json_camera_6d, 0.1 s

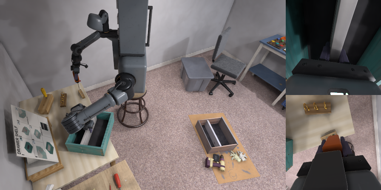R -635 -175 1681, -29 72 63, -35 -69 63, 46. L -438 290 1448, -6 68 73, 99 12 -4, 24. Base. Camera 2222, 5 -69 -72
{"right": {"position": [-0.635, -0.175, 1.681], "rotation": [-0.890, 0.040, -0.454, -0.353, -0.690, 0.631], "gripper": 0.046}, "left": {"position": [-0.438, 0.290, 1.448], "rotation": [0.116, -0.720, 0.685, 0.992, 0.123, -0.039], "gripper": 0.024}, "base": [0.000, 0.000, 0.000]}

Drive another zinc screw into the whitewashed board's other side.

{"right": {"position": [-0.636, -0.176, 1.679], "rotation": [-0.890, 0.039, -0.455, -0.353, -0.691, 0.631], "gripper": 0.036}, "left": {"position": [-0.439, 0.289, 1.446], "rotation": [0.122, -0.721, 0.682, 0.992, 0.118, -0.053], "gripper": 0.000}, "base": [0.000, 0.000, 0.000]}
